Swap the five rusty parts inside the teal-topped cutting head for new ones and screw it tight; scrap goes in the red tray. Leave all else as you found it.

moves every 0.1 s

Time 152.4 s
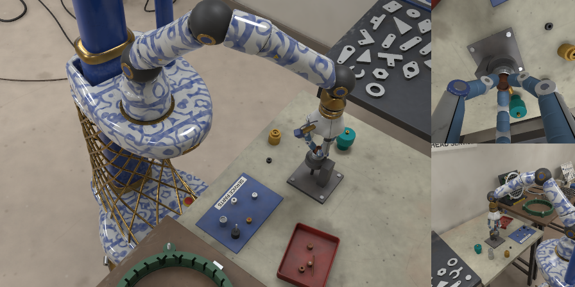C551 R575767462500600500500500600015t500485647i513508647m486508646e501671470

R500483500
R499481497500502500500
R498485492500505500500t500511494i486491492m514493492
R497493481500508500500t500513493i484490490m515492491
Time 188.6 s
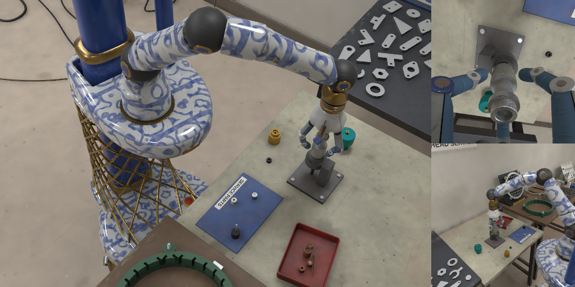C551 R575763463500600500443500582050t500467646i529517646m471516647e498672465

Rt500502500i498499500m503499500
Rt500504500i497498500m505498500
Ri497498500
Rt500504500i497498500m504497500
Rt500504500i497498500m504497500
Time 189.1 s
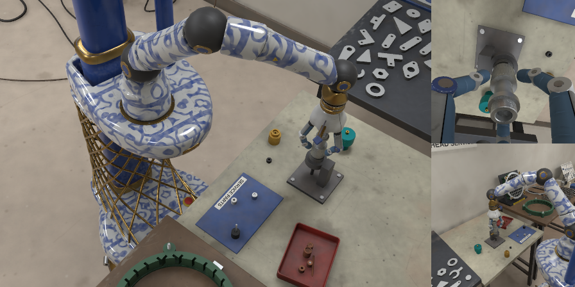C551 R575763462500600500444500583042t500471646i526515646m476514647e498672465

Rt500504500i497498500m504497500
Rt500504500i497498500m505498500
Rt500504500i497498500m505498500
Rt500499500i496498500m501500500
Rt500506498i492495497m509495496
Rt500514494i483490492m518489490
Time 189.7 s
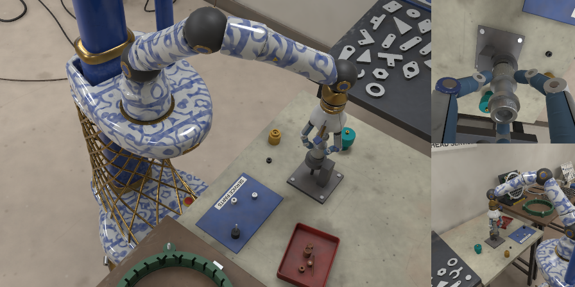C551 R575763463500600500444500583034t500475647i522513647m480512647e498672465

Rt500517492i480488489m521487487
R500500500500504500500t500513494i484491492m517490491
R499500500500523500500
R499499500500544500500t500512495
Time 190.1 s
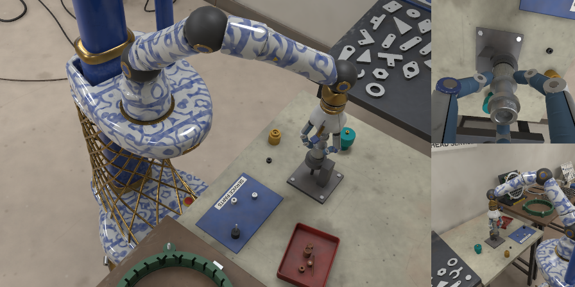C551 R575763463500600500457500590031t500476646i521512646m481511646e498672466

R499500500500554501500t500513495i483491492m517489491
R499500500500555501500t500516493i481490490m520488489
R499500500500555501500t500518492i479489488m522487487
R499500501500555501500i478488488m523487487e502497510
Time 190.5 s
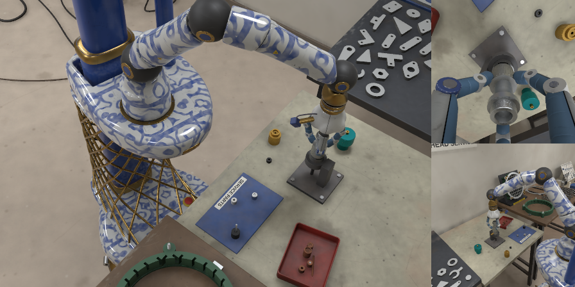C551 R575763462500600500526500596031t500476646i521512646m481511646e500669472

R499500501500555501500t500518492
R499500501500556500500
R499500501500556500500
R499500501500555501500
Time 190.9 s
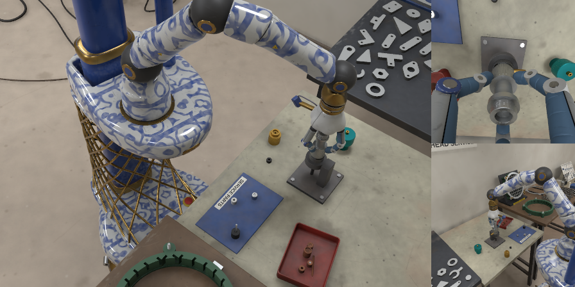C551 R575763462501600500594500535031t500476646i521512646m481511646e501668477

R500500501500555501500
R500500501500555501500
R500500501500555500500
R500500501500555500500
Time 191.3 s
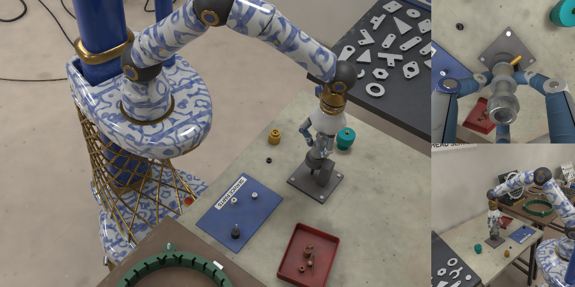C551 R575763462500600499589500454031t500476646i521512646m481511646e503667482

R500500501500556500500
R500501501500556501500
R501501501500555501500
R501501501500555500500
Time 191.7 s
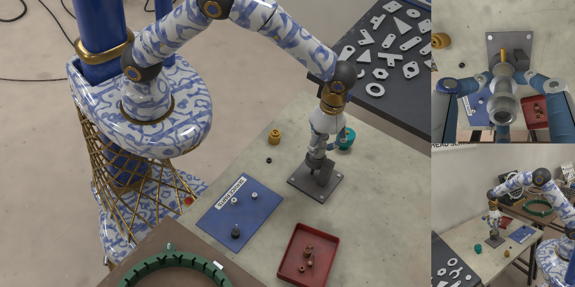C551 R574763462499600500525500403031t500476646i521512645m481511646e505667487

R501501501500555500500
R501501500500555500500
R501501500500555500500
R501501500500555501500
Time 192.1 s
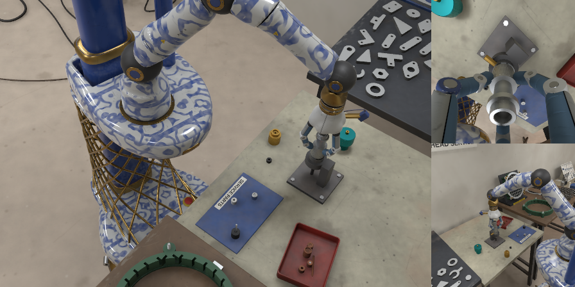C551 R574763463500600500445500417031t500477646i521512645m481511646e507667492

R501501499499555501500
R501501499499551501500
R500501499500532500500
R500501499500512500500i479487488m523486486
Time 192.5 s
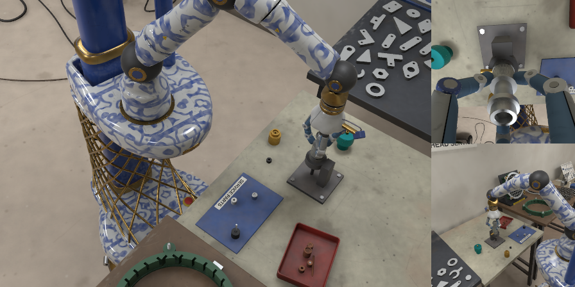C551 R575763463500600500404500471030t500477646i521512645m481511646e508668496

hold
hold
Rt500514494i484490492m518489491
R500501499500499500500t500505499i494497498m506496498
R501501499500498500500t500499500i501500500m499500500
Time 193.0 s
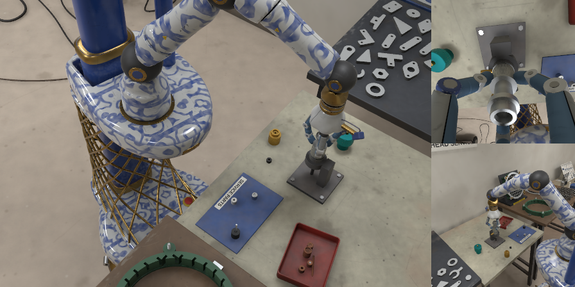C551 R575763463500600500404500472032t500476646i521513646m480511647e509668496

Rt500499500i501501500m499501500
R500501499500497500500t500498500i501500500m499501500
R500501499500492500500t500498500i502501500m499501500
R500500499500474500500t500495500i504502500m496503500
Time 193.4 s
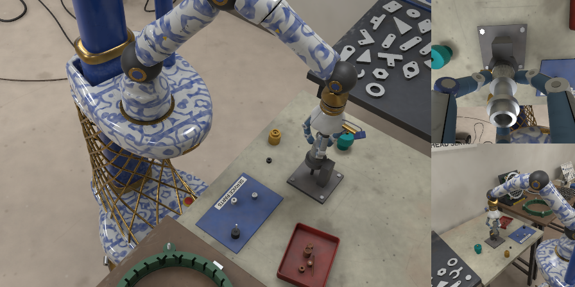C551 R575764463500600500408500462037t500473646i523514646m477513647e509668496

R500500500500455499500t500495500i504502500m494504499
R500499500500447499500
R499499500500446499500i502501501m497501500
R500500500501445500500m499500500
